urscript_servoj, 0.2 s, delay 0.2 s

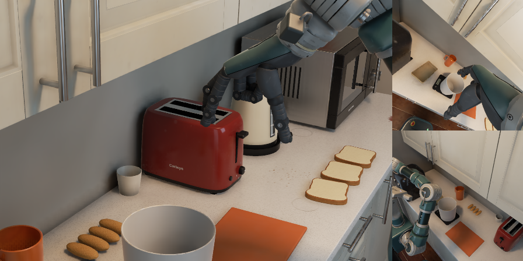R joints 144 -8 -77 84 -74 102 -85, 309 226 483, 0 0 -100, 100 0 0, 96, tips 15 -12 123, 23 106 124, 6 106 125, -10 39 69, -21 38 63. Torso joints 734. Camera -28 1001 830, 43 -81 -39, -87 -49 4
servoj([2.5085, -0.1318, -1.3401, 1.4689, -1.2955, 1.7822, -1.4756])
rq_move(0)
set_thumb([0.015, -0.012, 0.123])
set_index([0.023, 0.106, 0.124])
set_middle([0.006, 0.106, 0.125])
set_ring([-0.010, 0.039, 0.069])
set_little([-0.021, 0.038, 0.063])
set_torso([0.734])

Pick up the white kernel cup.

servoj([2.4889, 0.0056, -1.4424, 1.6403, -1.3441, 1.7122, -1.3512])
set_middle([0.005, 0.106, 0.125])
set_ring([-0.010, 0.040, 0.066])
set_little([-0.021, 0.039, 0.061])
